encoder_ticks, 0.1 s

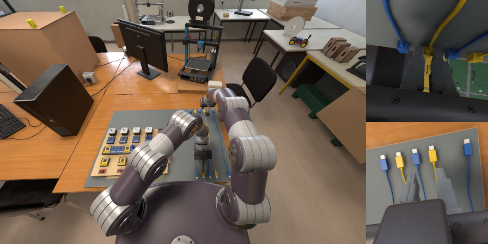R joints -1 38 41 46 0 28 1, 662 -183 110, 44 0 -90, 0 -100 0, 28. L joints -42 63 11 77 -148 -73 19, 242 -123 35, -76 -1 -65, 0 -100 2, 14. Torso joints 625. Base. Camera 19 -4 764, 62 -2 -79, -3 -100 0
2040,2477,2520,2571,2043,2370,2059,28,1576,2763,2172,2925,366,1222,2260,14,625,0,0,2048

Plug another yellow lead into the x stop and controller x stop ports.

2040,2477,2520,2571,2043,2370,2060,28,1583,2717,2178,2957,365,1243,2234,0,625,0,0,2048
